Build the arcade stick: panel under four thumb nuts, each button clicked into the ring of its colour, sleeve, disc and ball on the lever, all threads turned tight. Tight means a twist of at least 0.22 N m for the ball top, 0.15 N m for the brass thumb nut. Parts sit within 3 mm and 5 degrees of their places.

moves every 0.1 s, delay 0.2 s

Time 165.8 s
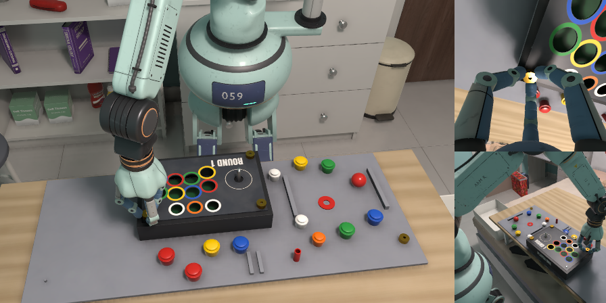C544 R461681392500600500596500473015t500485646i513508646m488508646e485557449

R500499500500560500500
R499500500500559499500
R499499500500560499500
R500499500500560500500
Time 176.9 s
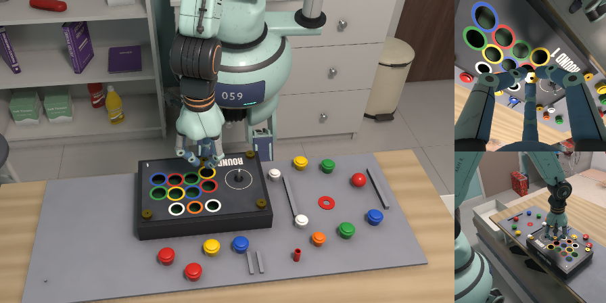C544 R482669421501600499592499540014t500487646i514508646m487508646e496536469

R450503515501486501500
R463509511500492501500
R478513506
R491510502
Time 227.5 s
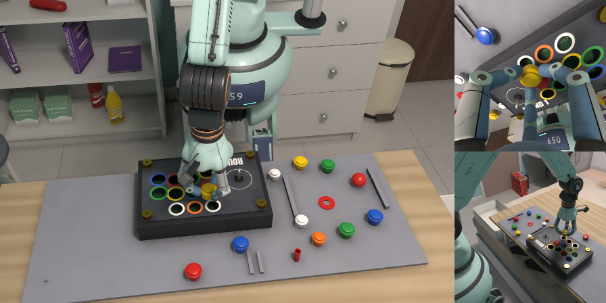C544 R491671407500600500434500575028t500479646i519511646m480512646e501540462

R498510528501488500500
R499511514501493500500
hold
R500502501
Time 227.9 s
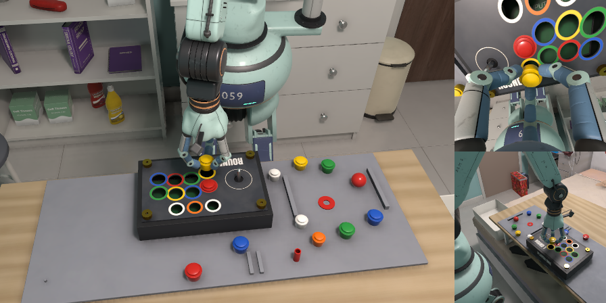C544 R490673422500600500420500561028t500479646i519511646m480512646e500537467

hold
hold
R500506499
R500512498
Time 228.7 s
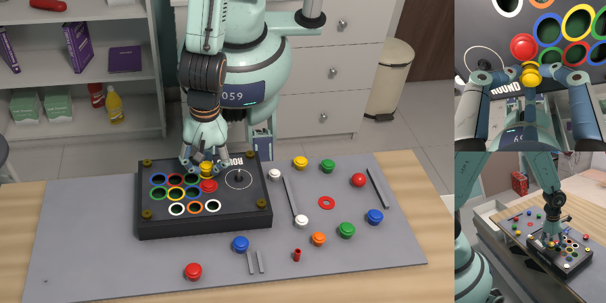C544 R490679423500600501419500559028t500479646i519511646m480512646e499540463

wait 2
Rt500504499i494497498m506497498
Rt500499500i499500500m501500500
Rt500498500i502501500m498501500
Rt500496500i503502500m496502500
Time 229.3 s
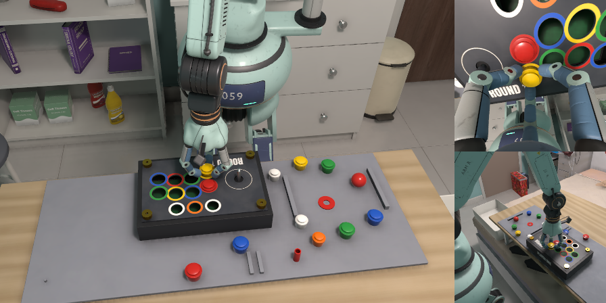C544 R490681423500600500419500559029t500479647i520511647m480512647e499541462

Rt500493500i506504500m494503500
Rt500493500i505503500m495503500
Rt500496500m498501500
hold
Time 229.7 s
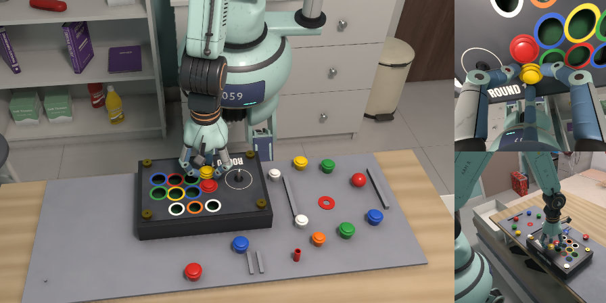C544 R490681423500600500419500559040t500473647i524514647m475514647e499541462

R497496502
R492490506
R488490510
R484497512
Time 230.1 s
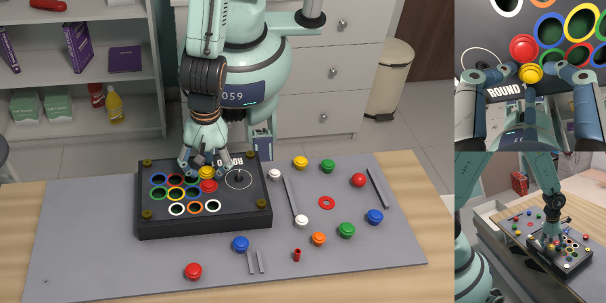C544 R489679423500600500419500559044t500470647i526515647m474515647e499539463

R487505510
R493512505
R498514501
R499518501
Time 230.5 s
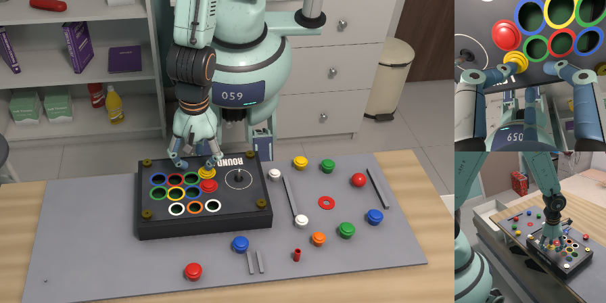C544 R484678428501600500419500559044t500470646i526515647m474515647e496539465

R498519502
Rt500499503
R497517502503500503500t500498504
hold
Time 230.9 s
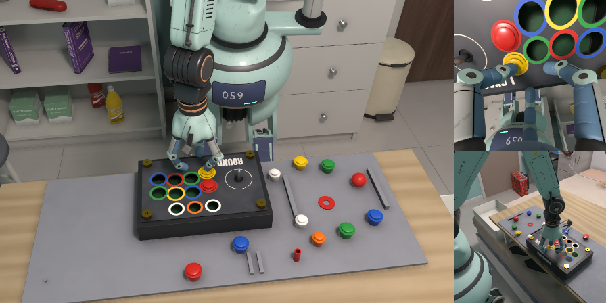C544 R484680427503600497419504558043t500471644i526515647m474515647e495539464

Rt500497505
R497510502
R497499502t500496506
R504492503
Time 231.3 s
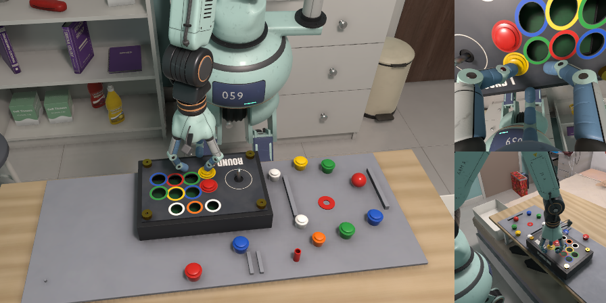C544 R484679427503600497419505558043t500472644i526515647m474515647e495539465

R516489503502499503500
R532490504501497502500t500501499
R546495506501496501500t500502498
R554499507501496500500t500502497
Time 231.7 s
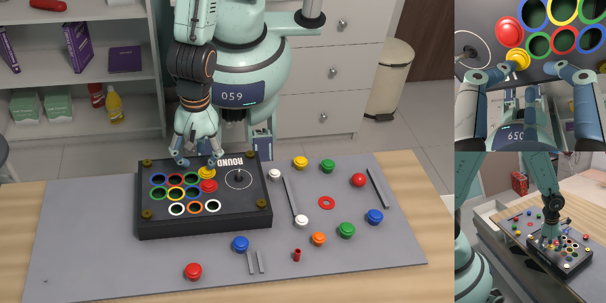C544 R488676428501600499418501558045t500468650i526515647m474515647e500536468

R557500507500497500500
R559500507500497500500
R558500508500496499500
R559501508500495499500
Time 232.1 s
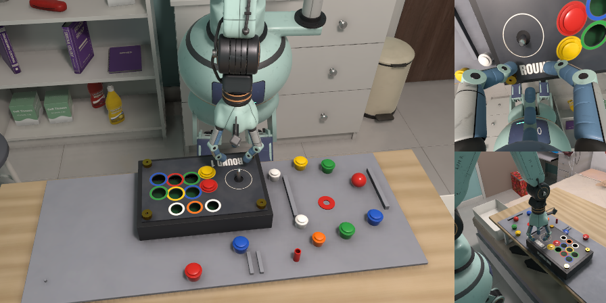C544 R511675431499600500415499553044t500470647i526515647m474515647e512534470

R558501508500496499500
R558501508500496499500
R559501508501496499500
R555506507501496499500
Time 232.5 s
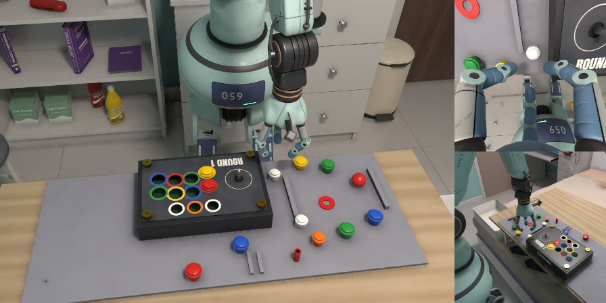C544 R536675435499600500412499547044t500470647i526515647m474515647e524535471

R550515506500497499500
R536522504500498498500
R519525502500498498500
R506519501
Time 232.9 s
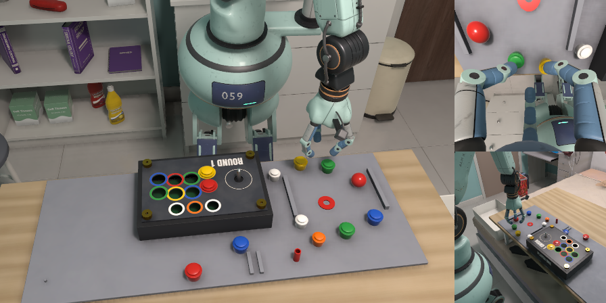C544 R559679437499600500409499542044t500470647i526515647m474515647e536541468

R501509500
hold
R499500500500500500500
hold
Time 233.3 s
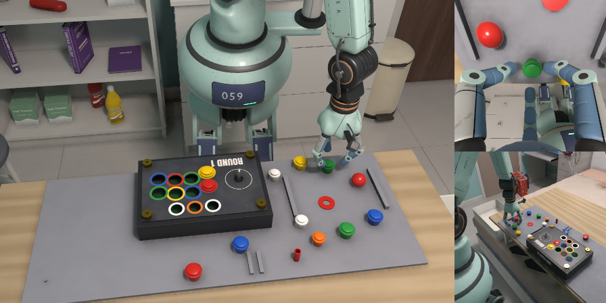C544 R562686438500600500409500541044t500470647i526515647m474515647e539544465

hold
R498506500
R497511500
R498513500
R499512500
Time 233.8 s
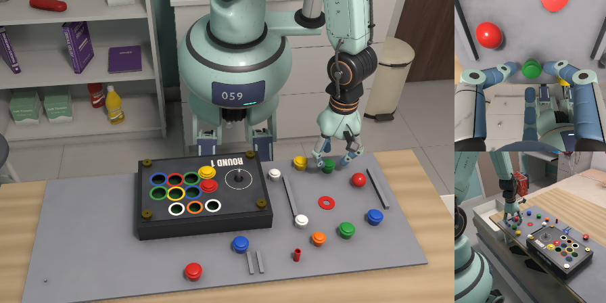C544 R562687438500600500409500540044t500470647i526515647m474515647e539545465

R500508501
hold
R500500500
hold
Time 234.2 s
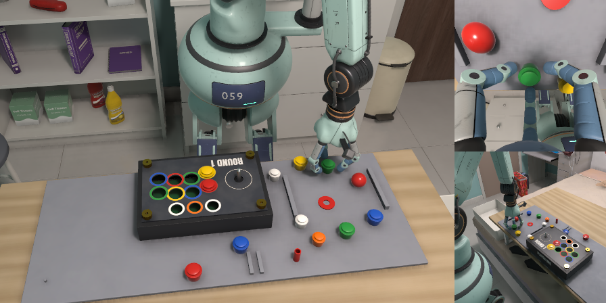C544 R561692438500600500409500541044t500470647i526515647m474515647e540548462

Rt500505500i495497500m505497500
hold
Rt500505500i495497500
Rt500505500i495497500m505497500
Rt500505500i495497500m505497500
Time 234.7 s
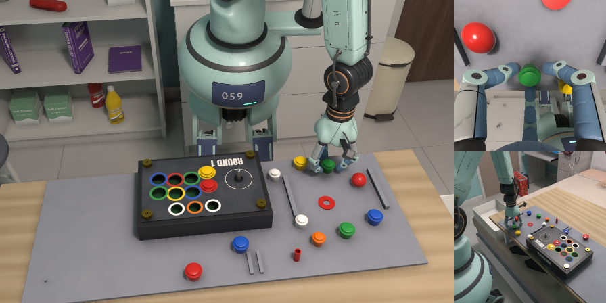C544 R561692438500600500409500541035t500474647i522513647m478513647e540548462

Rt500503500i497499500m505497500
Rt500503499i496498498m504498498
Rt500506497i491495496m508496496
Rt500508496i489493494m510494494
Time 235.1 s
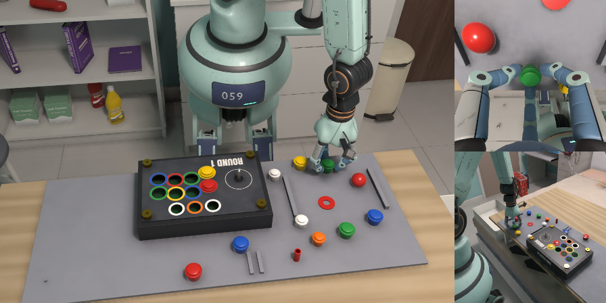C544 R561691438500600500409500541030t500477647i520512648m480511648e540548462

Rt500506497i491495496m508496496
R500498500
R497487499i492495496
R490476497
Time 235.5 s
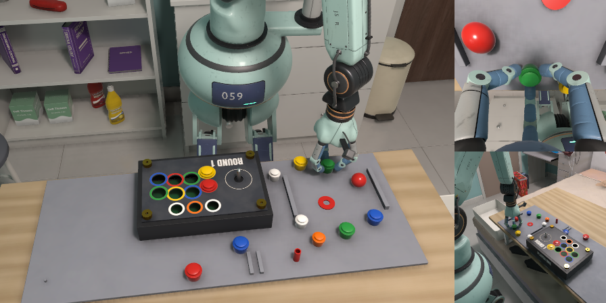C544 R561691438500600500409500541029t500477646i519511647m481511646e540548462

R474473494
R459475490t500507497
R449478488500503500500i491494496m508495496
R446482486500506501500t500508497i490494495m509495496
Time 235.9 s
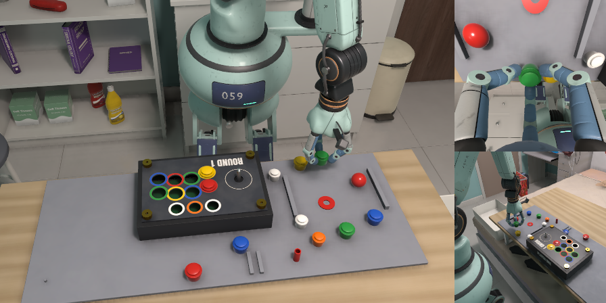C544 R551681435500600500409500541029t500477646i520511647m481511646e531540467

R445485487501509501500i489493495m510494495
R445485486500511501500t500509497
R445485487500513501500
R445485487500514501500
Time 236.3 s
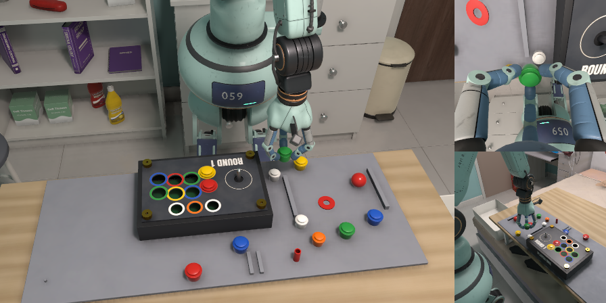C544 R527673430501600500414500552029t500477646i519511646m481511646e517534470

R445485486500515501500
R444484486500516501500
R445485487500515501500
R446489487500514501500
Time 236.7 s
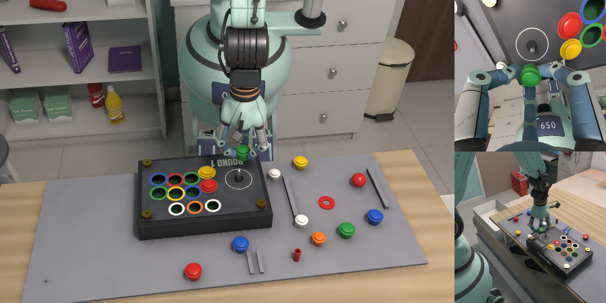C544 R504667424501600500428501569028t500477646i519511646m481511646e507532473

R452504488500512501500
R462520490500510501500
R478527494500506501500
R492525498
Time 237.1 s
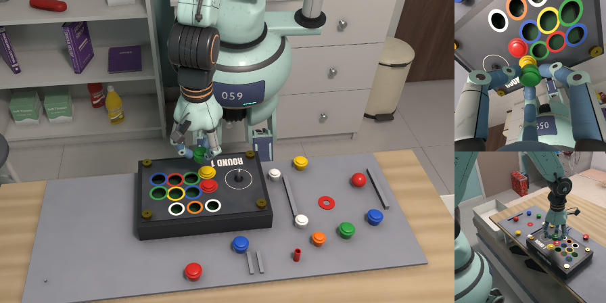C544 R483668419501600500442500581028t500477646i519511646m481511646e498535469

R499515500
hold
hold
hold
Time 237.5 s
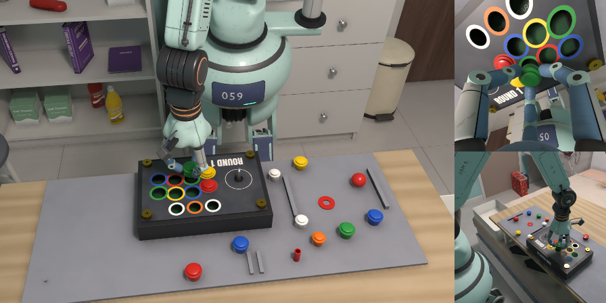C544 R481675419500600500443500582028t500477646i519511646m481511646e496539464

R501505500498500501500
R501510500497500501500
R501512500
R500511500499500500500
